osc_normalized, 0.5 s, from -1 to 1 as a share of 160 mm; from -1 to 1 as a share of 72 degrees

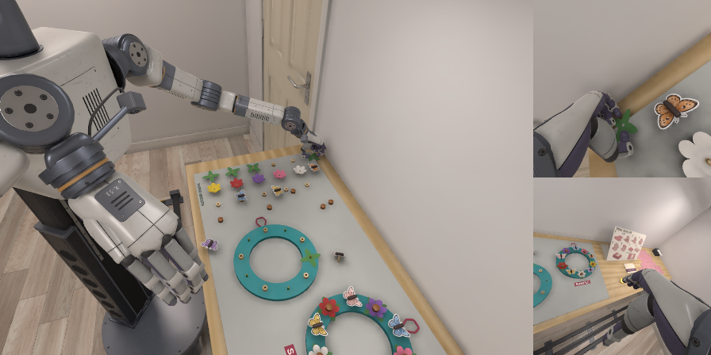R 450 -221 446, 0 0 -100, 98 -21 0, 96, tips 15 -12 123, 21 106 124, 4 106 125, -13 107 122, -28 104 102. L 536 606 4, -1 -1 -100, -84 -54 1, 16, tips 17 -25 106, 17 -69 107, 6 -44 74, -10 -40 66, -21 -39 60. Base. Camera 649 -390 800, -22 70 -68, 95 30 0

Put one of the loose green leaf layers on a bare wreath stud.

[0.000, 0.000, 0.000, 0.000, 0.000, 0.000, -1.00, 0.000, 0.000, 0.000, 0.000, 0.000, 0.000, 0.000, 0.000, 0.000, 0.000, 0.000, 0.000, 0.000, 0.000, 0.000, 0.002, 0.001, -0.007, -0.023, 0.043, 0.000, 0.66, 0.000, 0.000, 0.000, 0.000, 0.000, 0.000, 0.000, 0.000, 0.000, 0.000, 0.000, 0.000, 0.000, 0.000, 0.000, 0.000, 0.000, 0.000]
